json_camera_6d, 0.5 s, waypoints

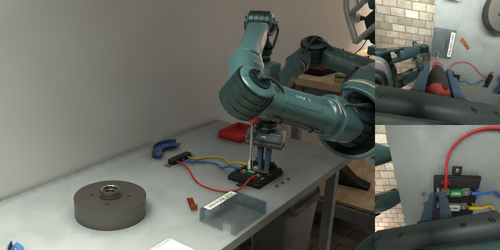R 234 130 1512, -2 95 31, -91 -15 40, 9. L 168 -43 1235, -2 95 31, -72 -23 66, 34. Base. Camera 652, 2 -95 -31
{"right": {"position": [0.234, 0.130, 1.512], "rotation": [-0.423, 0.271, -0.865, -0.906, -0.150, 0.396], "gripper": 0.009}, "left": {"position": [0.168, -0.043, 1.235], "rotation": [-0.698, 0.205, -0.686, -0.715, -0.232, 0.659], "gripper": 0.034}, "base": [0.000, 0.000, 0.000]}

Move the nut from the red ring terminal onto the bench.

{"right": {"position": [0.257, 0.175, 1.492], "rotation": [-0.423, 0.271, -0.865, -0.906, -0.148, 0.396], "gripper": 0.000}, "left": {"position": [0.168, -0.043, 1.234], "rotation": [-0.708, 0.200, -0.677, -0.706, -0.236, 0.668], "gripper": 0.000}, "base": [0.000, -0.001, 0.000]}
